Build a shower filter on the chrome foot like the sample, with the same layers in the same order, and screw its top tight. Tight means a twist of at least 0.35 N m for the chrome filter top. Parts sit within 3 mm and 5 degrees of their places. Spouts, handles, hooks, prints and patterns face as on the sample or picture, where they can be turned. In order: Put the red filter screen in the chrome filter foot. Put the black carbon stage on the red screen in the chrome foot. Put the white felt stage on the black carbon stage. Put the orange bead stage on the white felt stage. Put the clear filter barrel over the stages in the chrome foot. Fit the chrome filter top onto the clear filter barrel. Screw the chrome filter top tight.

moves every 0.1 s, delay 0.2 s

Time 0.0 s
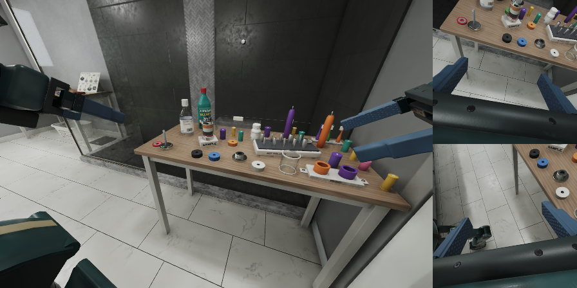C527 R553529303432560543551496586110e609563253 L436525320525556579596497471110e370546259 E527527

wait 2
B501502500
B501505500
B502507500
B502509501
B503512501
B503514501
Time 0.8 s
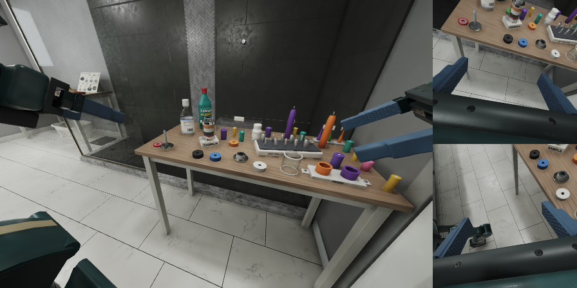C527 R553529303432560543551495586110e609563252 L436525320525556579596497471110e371546259 E527527

B504516500
B504518500
B505520501
B506522501
B506524501
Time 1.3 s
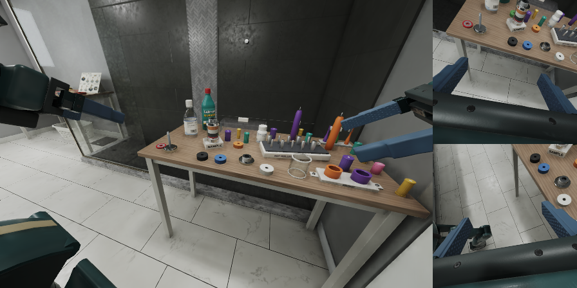C527 R553529303432560543551496586110e609563252 L436525320525556579596497471110e371546258 E527527

B506526501
B507528501
B507530501
B508532502
B508533502
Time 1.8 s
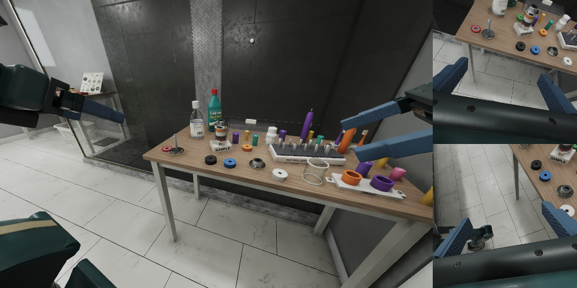C527 R553529303432560543551495586110e610563252 L436525320525556579596497471110e371546258 E527527

B508534501
B508535501
B509536502
B510538502
B510539501
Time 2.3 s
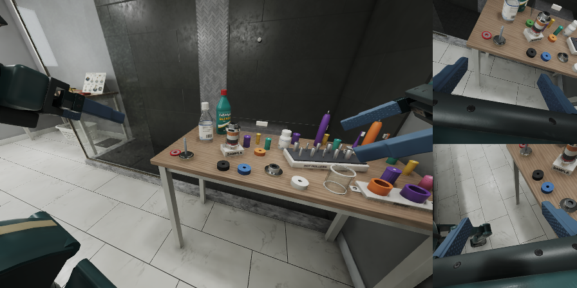C527 R553529303432560543551495586110e610563251 L436525320525556579596497471110e372546258 E527527

B509540501
B509540502
B510541502
B511541502
B510541502
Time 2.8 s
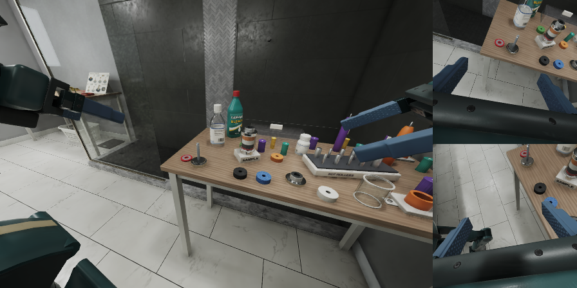C527 R553529303432560543551495586110e610563251 L436525320525556579596497471110e372546258 E527527

B510542502
B510542502
B510542501
B510541501
B510541502
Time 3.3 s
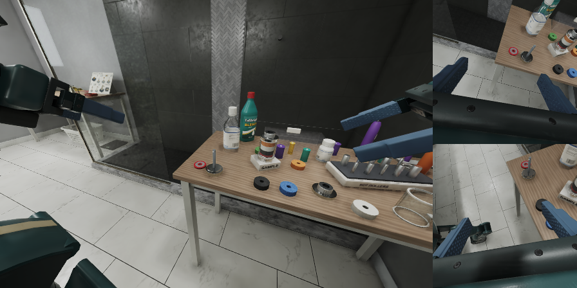C527 R553529303432560543551496586110e611563251 L436525320525556579596497471110e372546257 E527527

B510541502
B510541502
B510540502
B510538502
B509537501
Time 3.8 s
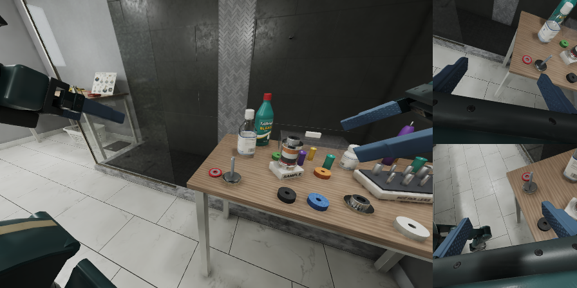C527 R553529303432560543551495586110e610563251 L436525320525556579596497471110e372546258 E527527

B509536501
B508536501
B508534502
B508533502
B508531501
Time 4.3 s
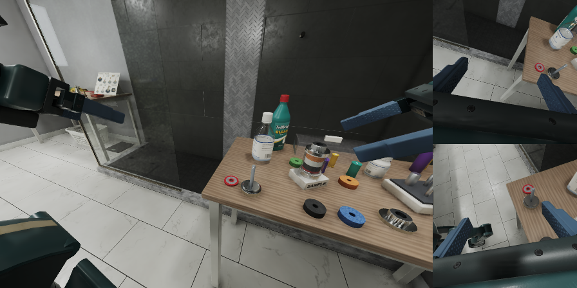C527 R553529303432560543551496586110e610563251 L436525320525556579596497471110e372546258 E527527

B507530501
B507528501
B506526501
B506524501
B506522501
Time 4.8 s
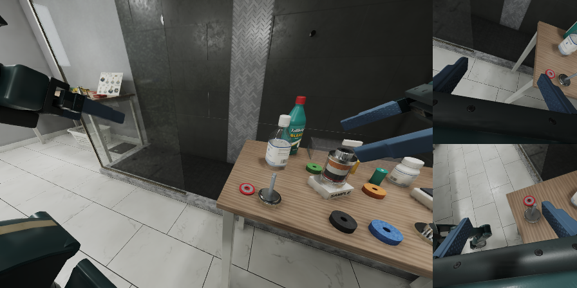C527 R553529303432560543551495586110e610563252 L436525320525556579596497471110e371546258 E527527

B505520501
B504518501
B504516501
B504514501
B503511500
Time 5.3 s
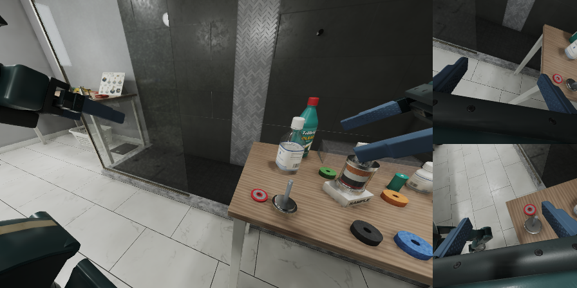C527 R553529303432560543551495586110e609563252 L436525320525556579596497471110e371546258 E527527

B502509500
B501507500
B501505500
hold
hold
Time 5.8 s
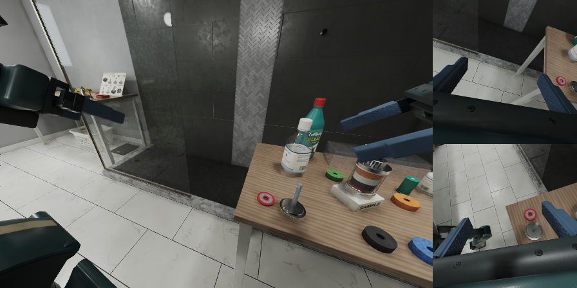C527 R553529303432560543551496586110e609563253 L436525320525556579596497471110e371546259 E527527

hold
hold
hold
E489504
E463511
E429522
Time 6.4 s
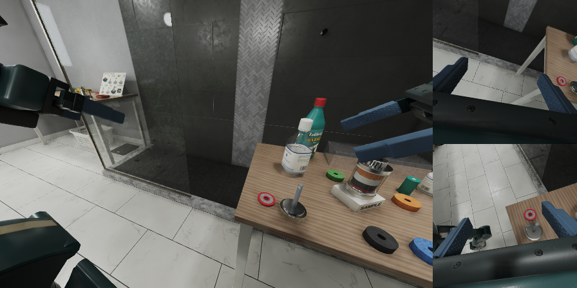C527 R553529303432560543550496586110e609563253 L435525320525556579596497471110e370546259 E527527

E396532
E374539
E367541
E378538
E404530
